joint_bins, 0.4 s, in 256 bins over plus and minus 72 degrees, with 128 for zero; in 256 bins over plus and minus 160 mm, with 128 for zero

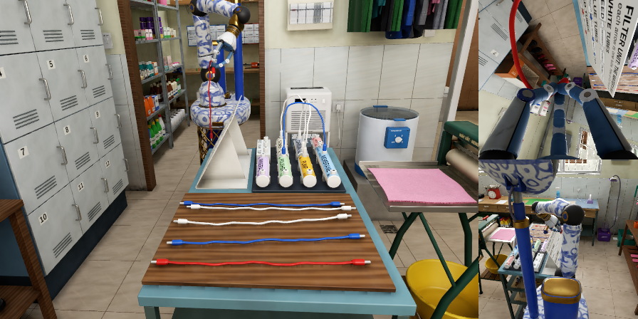R joints -91 -9 -51 112 -47 80 16, 428 62 1207, 40 -49 -78, 80 60 3, 0, tips 0 -8 148, 5 3 146, -7 7 148. Torso joints 562. Base. Camera 1886 197 1345, -93 -3 -37, -2 100 -4

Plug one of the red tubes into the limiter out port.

128 128 128 128 128 128 128 0 128 128 128 128 128 128 128 128 128 128 128 137 124
